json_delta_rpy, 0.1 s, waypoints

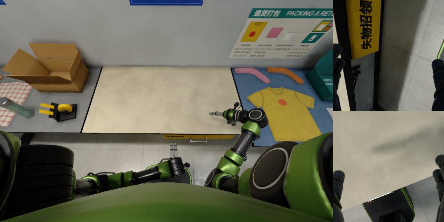R 446 -356 903, 31 0 -95, -38 -92 -12, 126, tips 0 -75 145, 12 74 146, -12 74 147. L 241 -44 790, 64 0 -77, -77 0 -64, 126, tips 0 75 146, 12 -74 147, -12 -74 147. Base. Head 0 62. Camera 96 -1 1665, 47 0 -88, 0 -100 0

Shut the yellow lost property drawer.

{"right": {"position": {"x": 0.0, "y": 0.6, "z": 0.8}, "rotation": {"roll": -0.1, "pitch": 0.0, "yaw": 0.0}, "thumb": {"thumb_x": 0.0, "thumb_y": 0.1, "thumb_z": 0.1}, "index": {"index_x": 0.0, "index_y": -0.5, "index_z": 0.1}, "middle": {"middle_x": 0.0, "middle_y": -0.4, "middle_z": -0.5}}, "left": {"position": {"x": -2.9, "y": 4.4, "z": 2.3}, "rotation": {"roll": -0.1, "pitch": 0.3, "yaw": -0.1}, "thumb": {"thumb_x": 0.0, "thumb_y": -0.9, "thumb_z": 0.2}, "index": {"index_x": 0.0, "index_y": -0.8, "index_z": 0.2}, "middle": {"middle_x": 0.0, "middle_y": -0.9, "middle_z": -0.5}}, "base": {"forward": -0.1, "left": -0.5, "turn_left": 0.0}, "head": {"pan": 0.2, "tilt": 0.0}}
